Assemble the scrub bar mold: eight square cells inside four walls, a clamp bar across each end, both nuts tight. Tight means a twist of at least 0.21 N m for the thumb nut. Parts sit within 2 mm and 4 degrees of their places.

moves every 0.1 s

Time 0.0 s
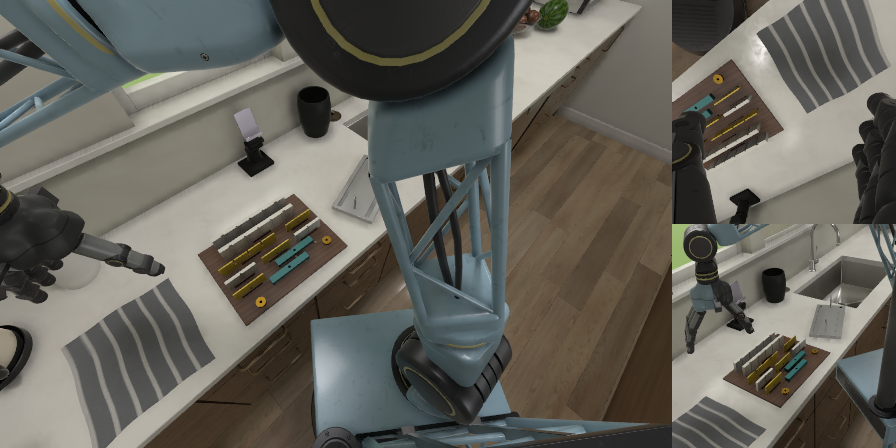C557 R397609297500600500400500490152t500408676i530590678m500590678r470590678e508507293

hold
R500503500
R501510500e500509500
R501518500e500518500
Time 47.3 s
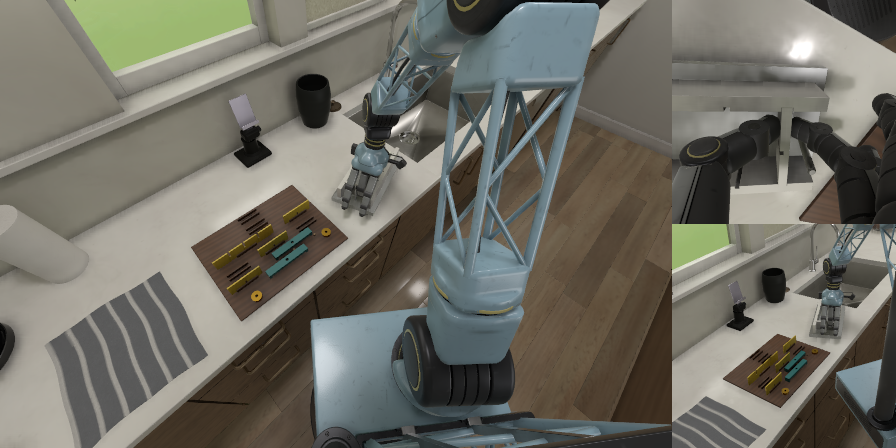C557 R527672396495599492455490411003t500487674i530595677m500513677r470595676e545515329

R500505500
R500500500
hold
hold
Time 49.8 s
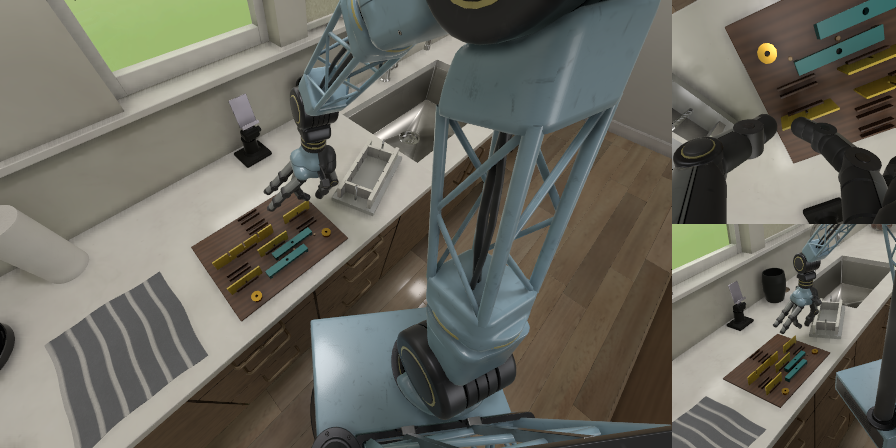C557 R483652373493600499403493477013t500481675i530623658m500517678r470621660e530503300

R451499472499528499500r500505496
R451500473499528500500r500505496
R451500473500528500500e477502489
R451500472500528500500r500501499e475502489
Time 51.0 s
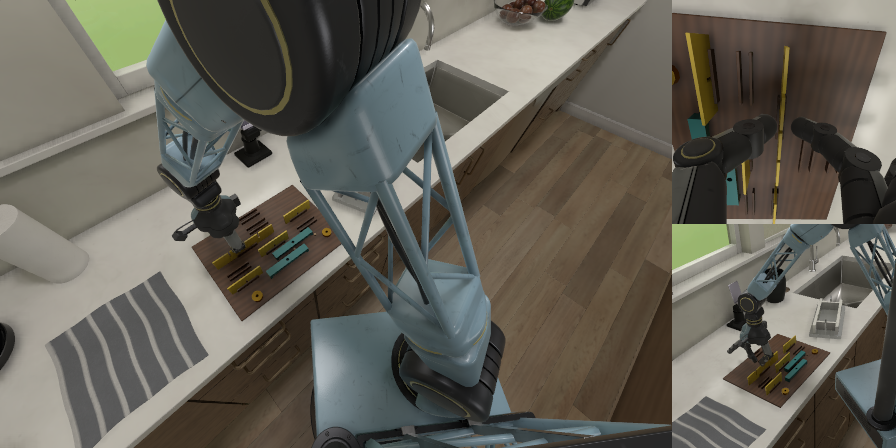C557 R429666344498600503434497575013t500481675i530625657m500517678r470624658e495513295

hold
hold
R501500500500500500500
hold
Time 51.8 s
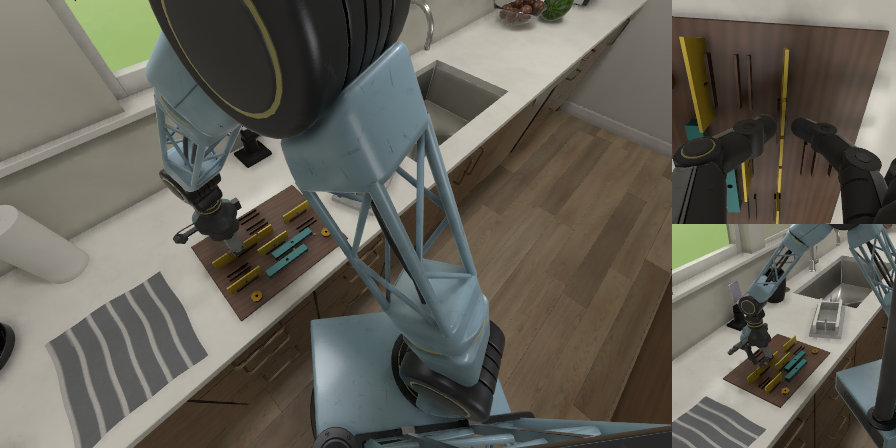C557 R429668344497600503435495576013t500481675i530625657m500517678r470624658e494513295

R501515500
R500516500
R500514501
R500508500
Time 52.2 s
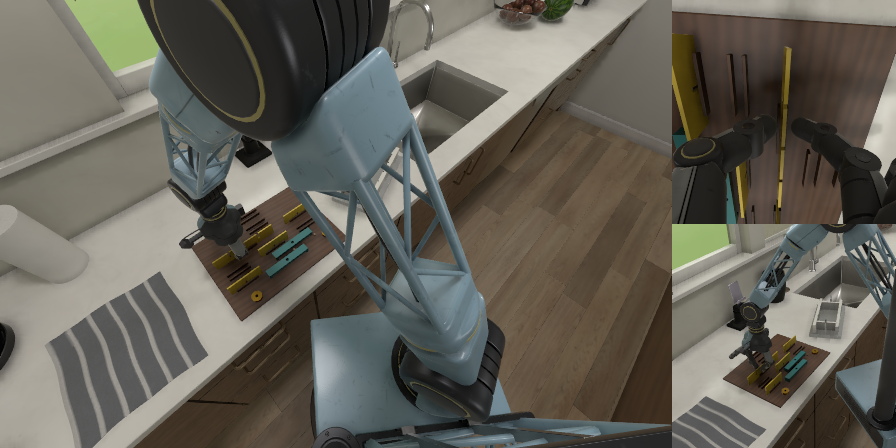C557 R429674344497600504435495576013t500481675i530625657m500517678r470624658e490516297

R500503500
hold
hold
Rt500502500m500497500r500501499
Rt500504500m500495500
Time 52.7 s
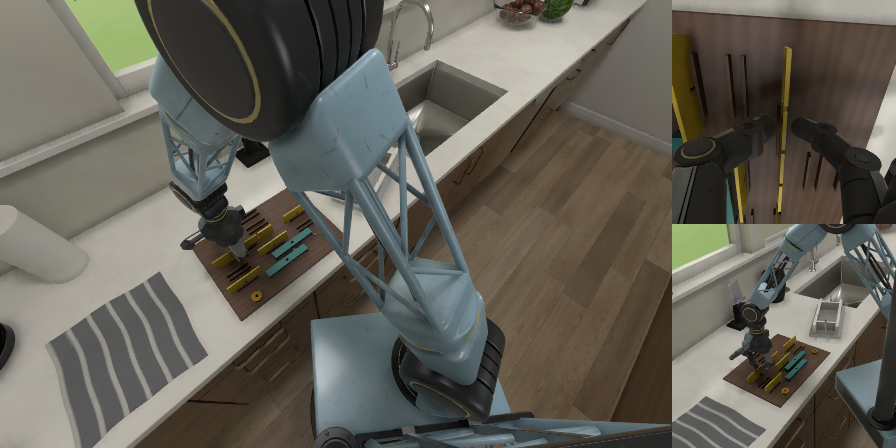C557 R429675344497600504435495576013t500481675i530625657m500517678r470623658e490516298

hold
Rt500504500m500495500
Rt500504500m500495500
Rm500495500
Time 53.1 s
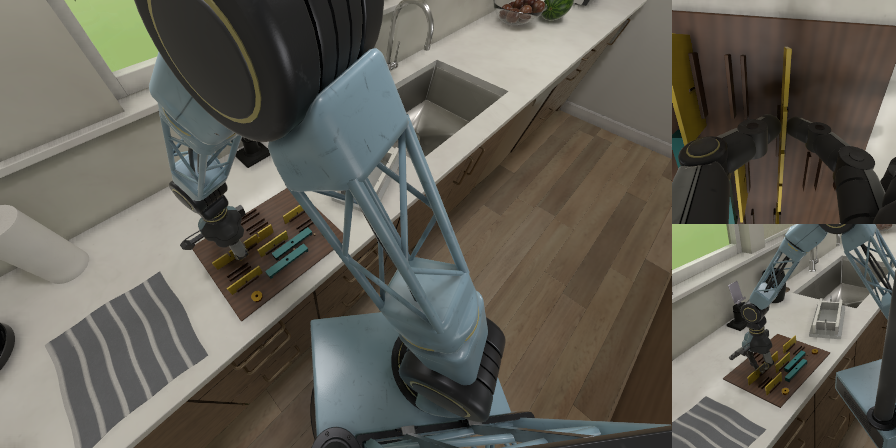C557 R429675344497600504435495576003t500485675i530625657m500511678r470623659e490516298

Rt500504501m500495500
Rt500504498i500499501m500492496
Rt500514493i500494505m500476487r500498501
Rt500524486i500493506m500463475r500495504
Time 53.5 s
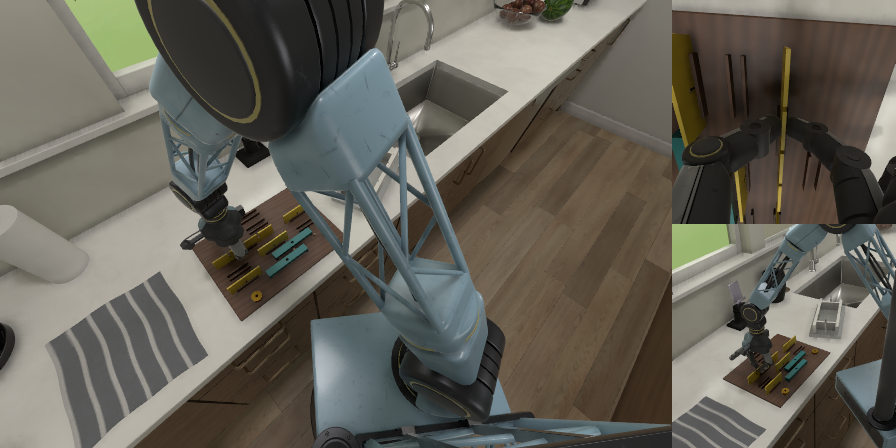C557 R429675344497600504435495576000t500487675i530622659m500509678r470620661e490516298

Rt500526485i500493506m500461474r500492507
Rt500526486i500492506m500460474r500493505
Ri500492506r500495504
Ri500492506r500496503
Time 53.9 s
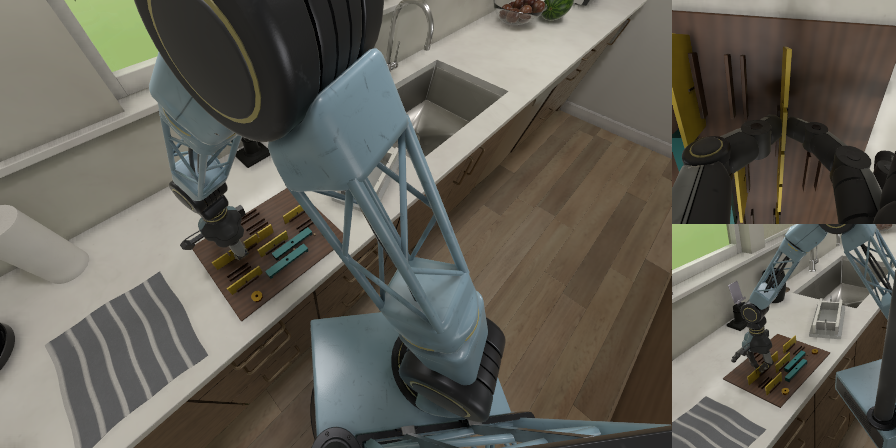C557 R429675344496600504435495576000t500488674i530613666m500508677r470611668e490516298

Ri500492505r500494504
R500498500i500492505r500496502
R501493500i500493504r500498501
R503485501i500493504r500498501
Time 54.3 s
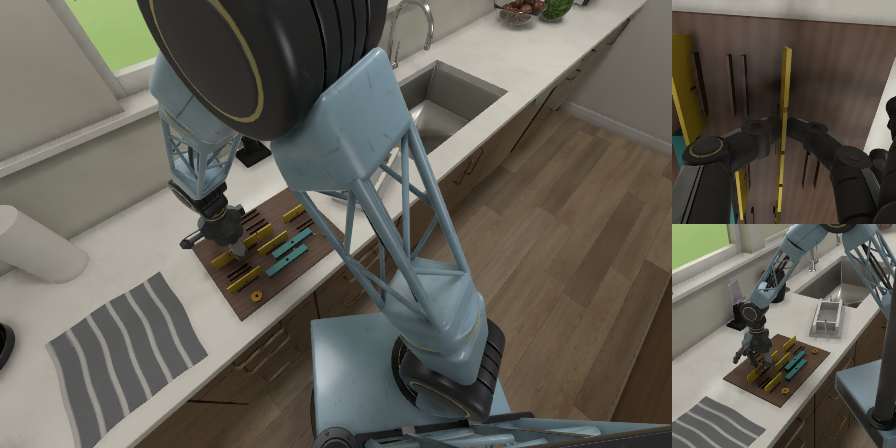C557 R429673344496600504435495576000t500488674i530604672m500508677r470607671e491516297

R510468506500499500500i500494503r500495503
R519454513500498500500
R533448525500496500500i500496502
R546452534500495500500i500496502r500498501
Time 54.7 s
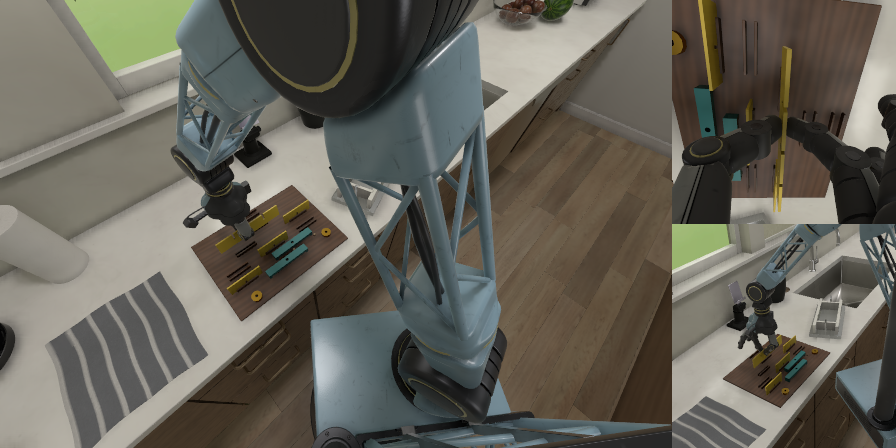C557 R439656351496600504432494573000t500488674i530599675m500508677r470602674e503509294

R555468540500494500500
R558484542501494500500
R559496543501494500500i500498501r500498500
R558499543501494500500
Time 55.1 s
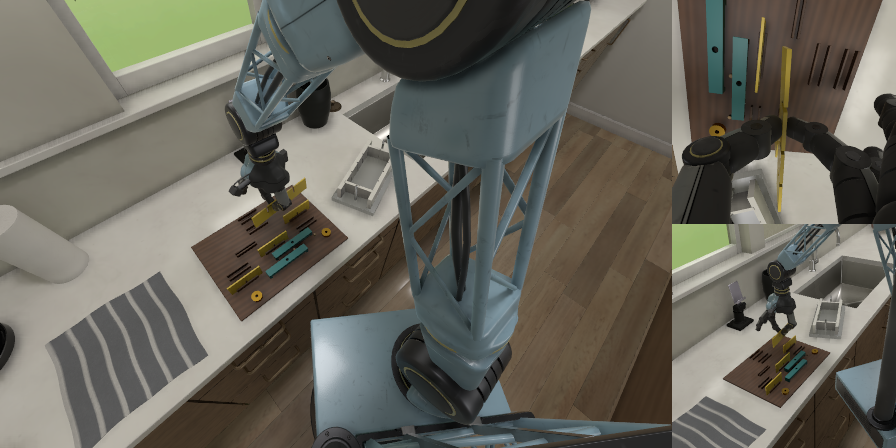C557 R462649368494600505426493567000t500488674i530596676m500508677r470600674e518504294

R559500542501494500500r500498501e515500511
R559500542501494500500i500499500r500495502
R558500542501493500500
R559500543501493500500
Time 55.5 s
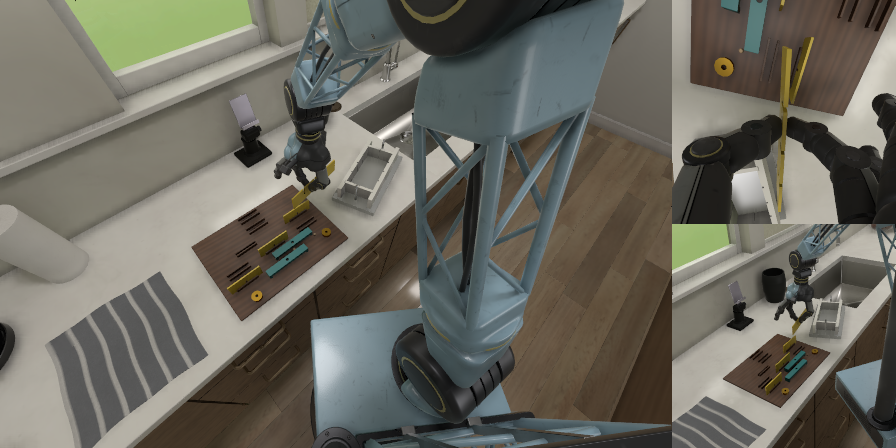C557 R486649384493600505420492559000t500488674i530594677m500508677r470595676e525504300

R559500543501494500500
R558500543501494500500
R558500542501494500500
R558500542501494500500
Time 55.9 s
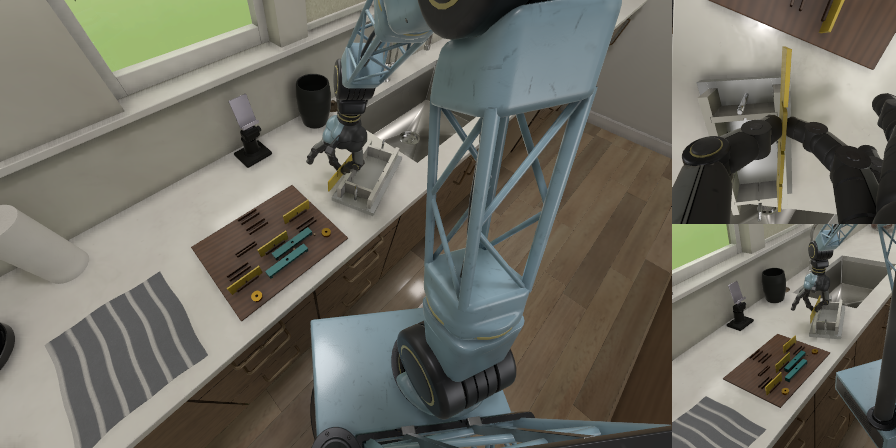C557 R510649401492600504415491552000t500488674i530594676m500508677r470594676e531506309

R555501540501494500500
R551504537501494500500
R539514528501496500500
R525523519501498500500
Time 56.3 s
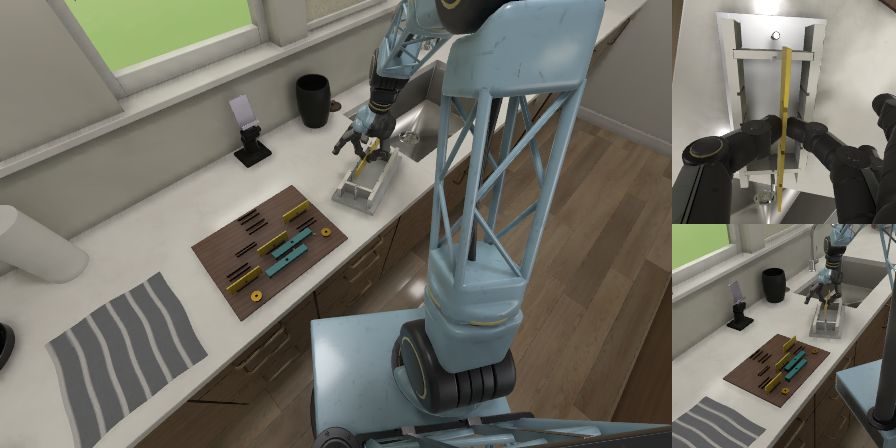C557 R528653414491599504412490546000t500488674i530594676m500508677r470594676e537511320

R511524509501499499500
R504518503e496506511
R501509499e495503504
hold
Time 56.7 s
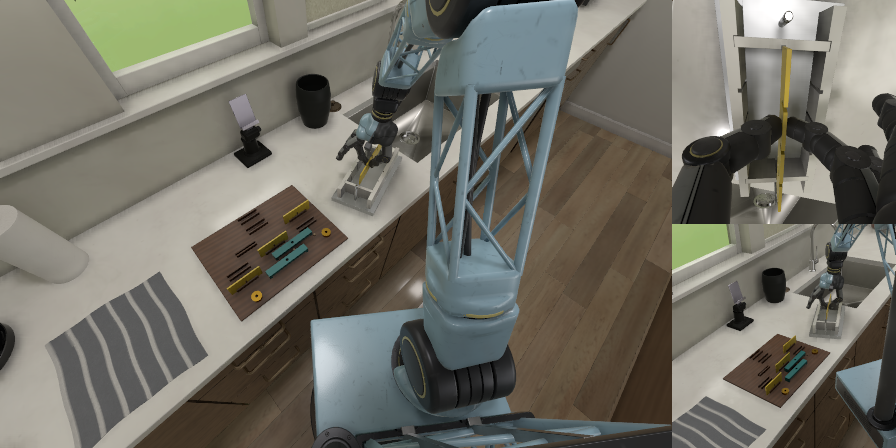C557 R531659416492600505411490545000t500488674i530594676m500508677r470594676e537514326

hold
hold
R499501500
R499502500499500500500
R499504500499500499500
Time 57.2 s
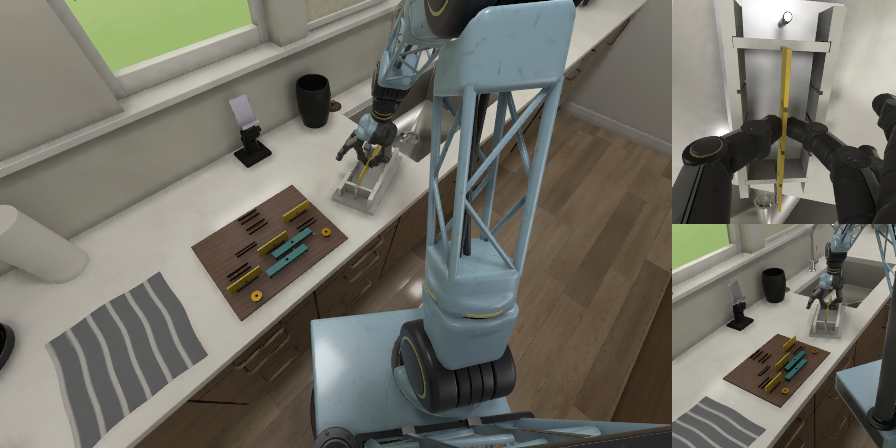C557 R530660416492600504411491545000t500488674i530594676m500508677r470594676e537514326

R500505500
R500506499
R501506500
R501506500
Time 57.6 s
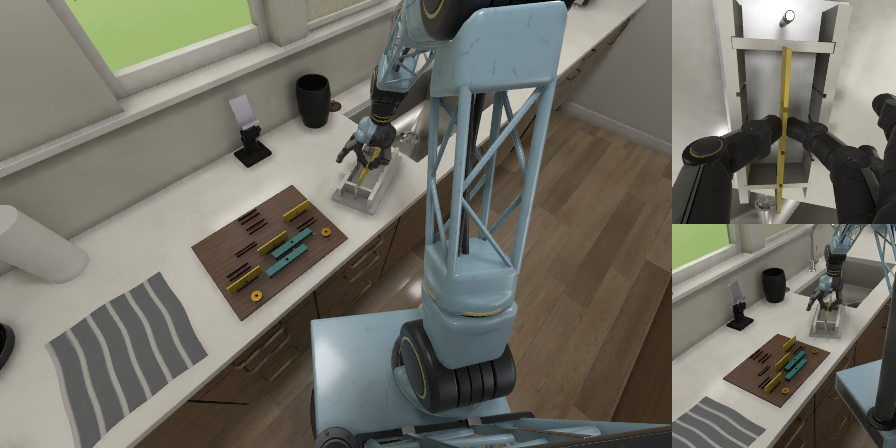C557 R530662416493600504411492545000t500488674i530594676m500508677r470594676e536515327

R500506500
R500505500
R500505500
R500506500
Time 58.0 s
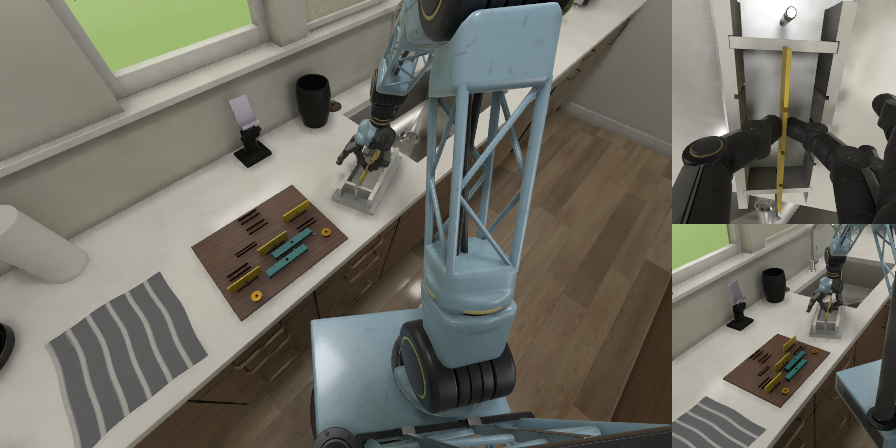C557 R530664416493600504411492545000t500488674i530594676m500508677r470594676e536516329

R500506500
R500506500
R500506500
R500506499
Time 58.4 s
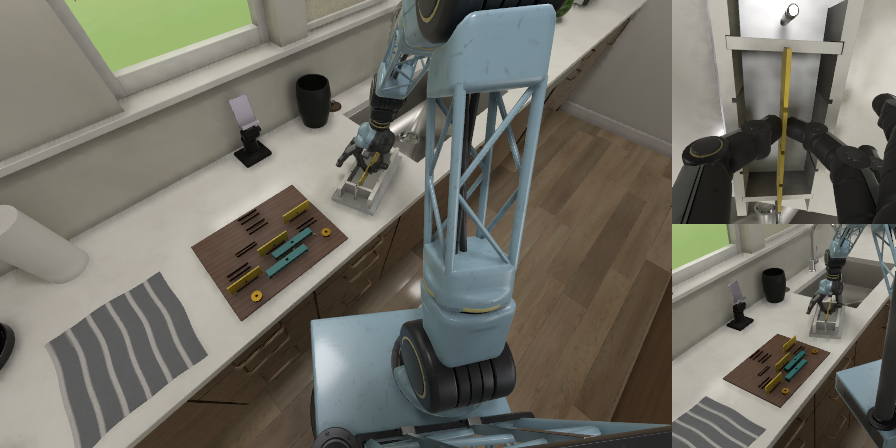C557 R530667416493600504411492545000t500488674i530594676m500508677r470594676e536517330

R500506500
R500506500
R500506500
R500506499
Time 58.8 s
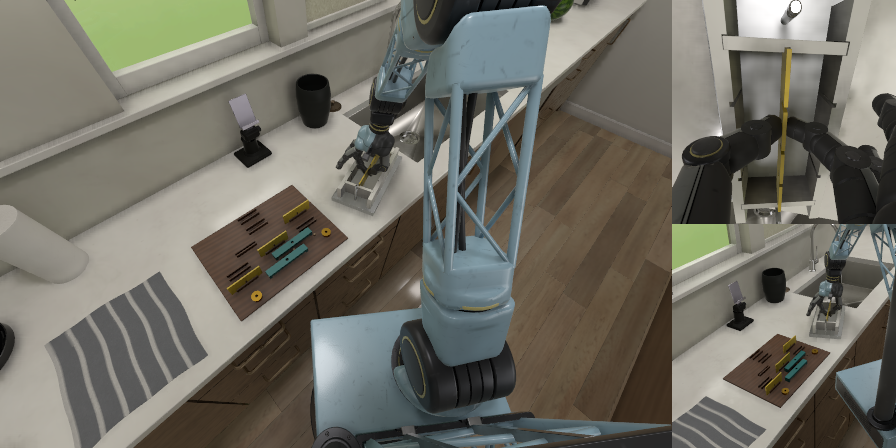C557 R530669416493600504411492545000t500488674i530594676m500508677r470594676e536518332

R500506500
R500506500
R500506500
R500506500
